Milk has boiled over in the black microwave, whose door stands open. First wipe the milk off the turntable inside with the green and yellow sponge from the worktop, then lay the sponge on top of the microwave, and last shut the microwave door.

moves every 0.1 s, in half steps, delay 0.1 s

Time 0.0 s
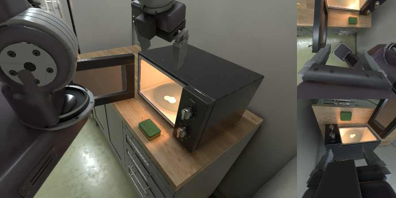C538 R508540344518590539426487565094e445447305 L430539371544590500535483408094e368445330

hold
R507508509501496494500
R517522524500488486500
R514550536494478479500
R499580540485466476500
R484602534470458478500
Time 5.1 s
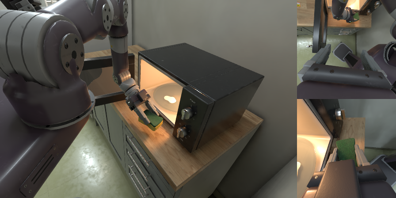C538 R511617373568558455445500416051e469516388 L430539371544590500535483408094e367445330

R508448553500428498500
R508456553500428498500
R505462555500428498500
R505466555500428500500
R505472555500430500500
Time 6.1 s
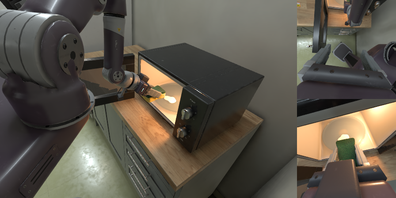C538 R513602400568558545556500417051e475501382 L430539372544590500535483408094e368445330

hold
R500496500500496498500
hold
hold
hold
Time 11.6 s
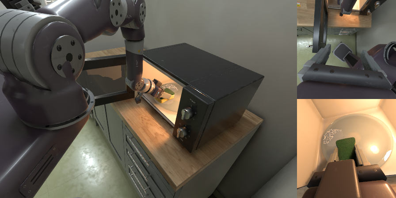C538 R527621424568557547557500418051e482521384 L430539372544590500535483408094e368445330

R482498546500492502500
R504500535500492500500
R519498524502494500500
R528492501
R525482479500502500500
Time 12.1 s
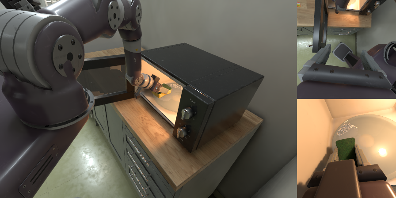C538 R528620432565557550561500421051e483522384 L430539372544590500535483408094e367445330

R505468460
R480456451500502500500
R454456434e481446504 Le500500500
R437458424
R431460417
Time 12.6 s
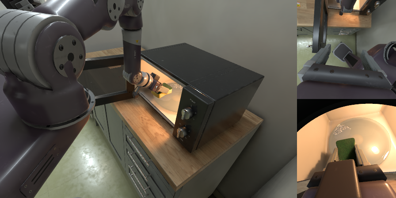C538 R521611418565558549560500420051e481510384 L430539371544590500535483408094e367445330

R433458417
R437448420
R445434425
R454426434500500498500
R462426445
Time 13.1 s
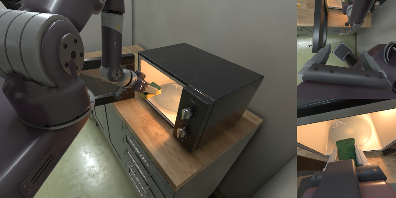C538 R506597398565558550561500420051e469496381 L430539371544590500535483408094e368445330

R474440461
R485458472
R492478485
hold
hold
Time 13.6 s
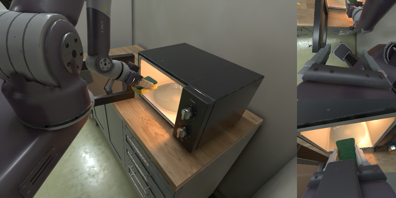C538 R502588392565558549561500420051e465487378 L430539371544590500535483408094e368445330

hold
hold
R509514513
R520534533
R532554550
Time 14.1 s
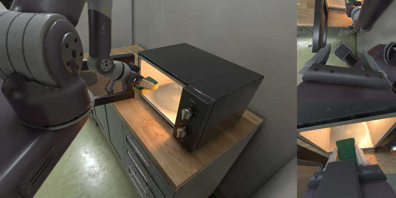C538 R504591395565557549560500420051e467491379 L430539371544590500535483408094e367445330

R539564563
R542568569
R544566572500502500500
R546554574
R547542576502502502500
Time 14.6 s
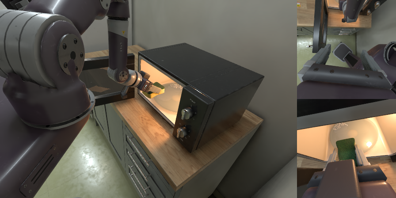C538 R516608414566557548559499419051e476507384 L430539372544590500535483408094e367445330

R549534578
R549530580
R544528570
R534528552500500500500
R517528522
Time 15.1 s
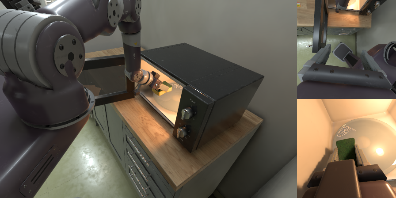C538 R528617433567557548558500419051e482519385 L430539372544590500535483408094e367445330

R501526494
R490514469502502500500
R485504454
R489500442500504500500
R496500435498506500500
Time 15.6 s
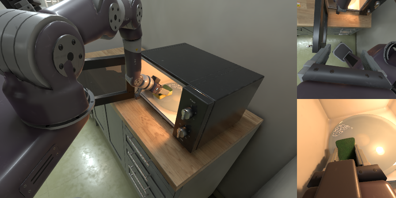C538 R527621426567557547557500418051e482521385 L430539371544590500535483408094e367445330

R506500434498506500500
R514502435500506500500
R523500438
R529500445500504500500
R534500454498504500500
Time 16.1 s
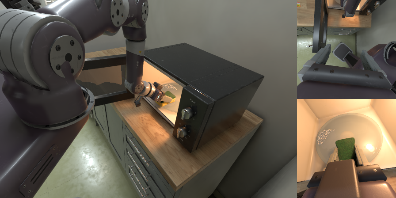C538 R531621411569557544554501416051e489520381 L430539371544590500535483408094e367445330

R535498462
R526486469500502500500
R513472477500504500500
R484460498
R456458517
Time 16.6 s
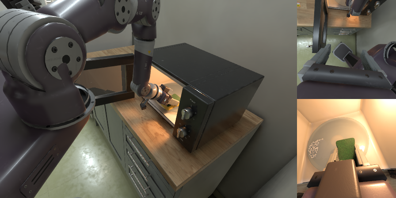C538 R535616404570558542552500414051e493515379 L430539371543590500535483408094e367445330

R436458533
R429460538500498500500
R440468531
R459476521
R479488508
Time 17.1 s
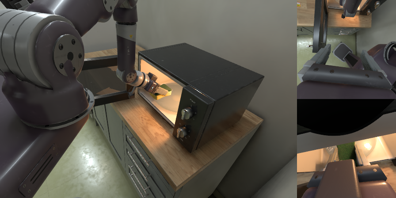C538 R521608413570558543552500415051e478506383 L430539372544590500535483408094e367445330

R494494501
hold
hold
hold
hold
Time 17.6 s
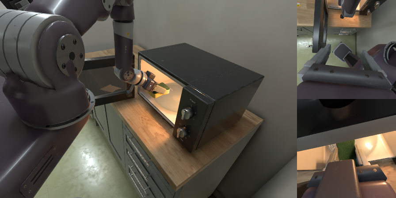C538 R520607413570558543552500415051e477506383 L430539372544590500535483408094e367445330

R500504518500496500500
R503512541500492500500
R507520559500486500500
R510524570500484500500
R514524570500484500500
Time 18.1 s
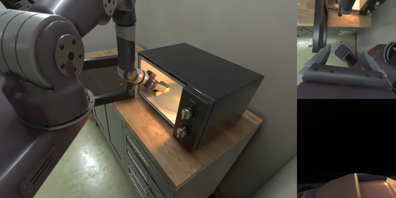C538 R522611425566558548559500419051e479511384 L430539372544590500535483408094e367445330

R516524564502484500500
R521522557502486500500
R525524545500488500500
R519528530500492500500
R509530513
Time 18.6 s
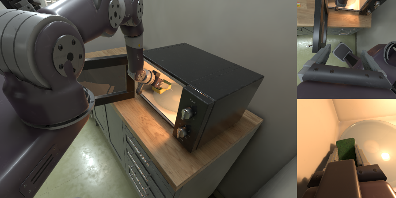C538 R527619439561557555567499426051e483521384 L430539371544590500535483408094e367445330

R504518502
hold
R509502495
R519502490
R527500479500502502500
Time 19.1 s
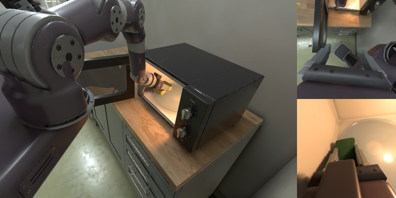C538 R530621439561557556568500426051e485524384 L430539371544590500535483408094e367445330

R528500469500504502500
R531500463500506500500
R527500461500506500500
R516500464
R503500472500504500500
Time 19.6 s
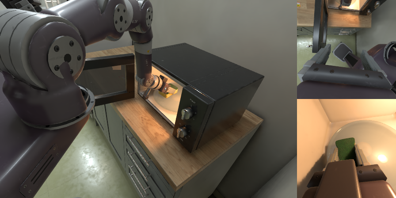C538 R536621431562557554565501424051e491522381 L430539371544590500535483408094e367445330

R487500490500502500500
R475500511498498500500
R467500524
R464500530500496500500
R469500522
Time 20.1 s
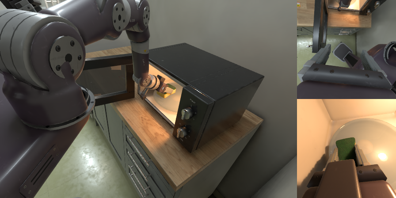C538 R531621434562557554566500425051e486523383 L430539371544590500535483408094e368445330

R475500511
R483492494
R489482476
R488472462500502500500
R480464451500504500500
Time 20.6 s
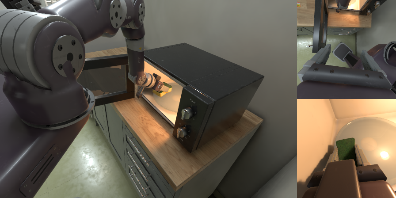C538 R527618432561558554566500425051e484519384 L430539372544590500535483408094e367445330

R462460433500506500500
R448460415500506500500
R439460406500506498500
R439458406500506498500
R444448411e456454501 Le498500500
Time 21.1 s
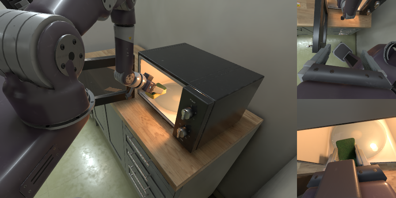C538 R513608411563558552563500422051e476506382 L430539371544590500535483408094e367445330

R450436415500504500500
R458426427500506498500
R465422437
R475436453
R484456468500502500500
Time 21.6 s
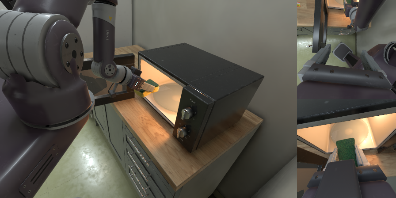C538 R503591394565557550561500421051e466491379 L430539371544590500535483408094e368446330

R492478485
R499492494
hold
hold
hold
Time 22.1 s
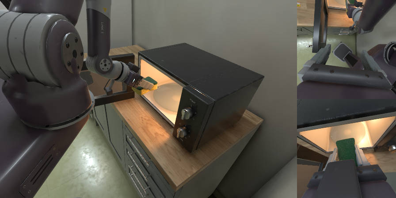C538 R502588392565558549560500420051e465488377 L430539372544590500535483408094e367446330

hold
R496472498500502500500
R494442497500504500500e485436456 Le502500500
R493412495500508500500e481404425
R497394496500510500500e482392397 Le498500498
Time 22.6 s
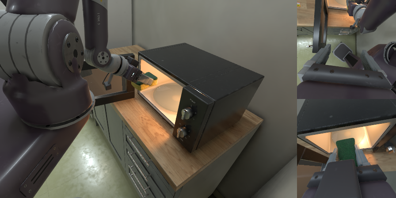C538 R501578392567558548558500419051e462476369 L430539372544590500535483408094e367446330

R515390508500510500500e497396389
R539400525500508500500e515420407
R569436547e536458454
R591472563e549494496
R600492570500502500500
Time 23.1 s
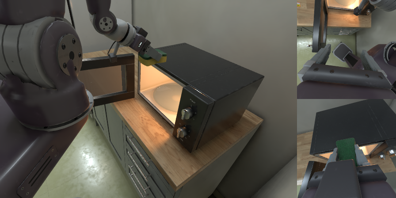C538 R514558400569558544553500415051e468461352 L430539371544590500535483408094e368445330

R597498568
R576504553
R556510537
R536520522
R523528513
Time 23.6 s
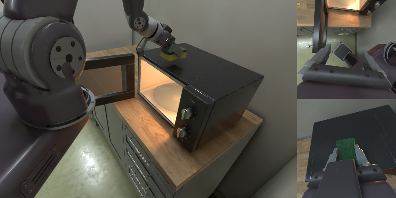C538 R533560413569558543553500415051e479467357 L430539371544590500535483408094e367445330

R511530507
R505526505502500500535
R502516502
hold
hold
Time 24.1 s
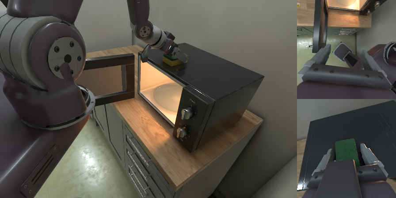C538 R535566415569558543553500415086e481472361 L430539372544590500535483408094e367445330

hold
hold
hold
R489478493 L492512515494492499460
R478456483 L486528537488484499460
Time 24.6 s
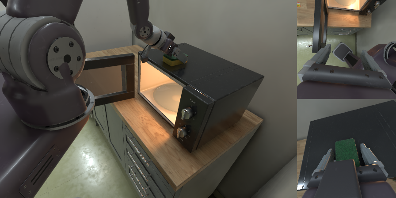C538 R535564414569558543553501415086e481470360 L430540373544590499537482409092e368446331

R469438472 L477544560482478498460
R476434463498504500500 L471556575476470497460
R517452444498514500500 L467564589472464497460
R561474427500524500500 L467568595470462496483
R587490414500530500500 L468572599470460496500
